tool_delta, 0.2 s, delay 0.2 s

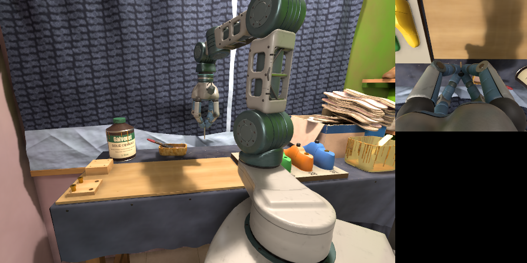R 29 151 706, 0 100 0, -82 -1 58, 7, tips 0 -14 156, 14 0 157, 0 12 157, -12 0 157. Base. Camera 324, 0 25 97, 100 -1 0

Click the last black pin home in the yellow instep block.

R458370509501500500493t500518490i469501478m500469478r531501479 B500500500
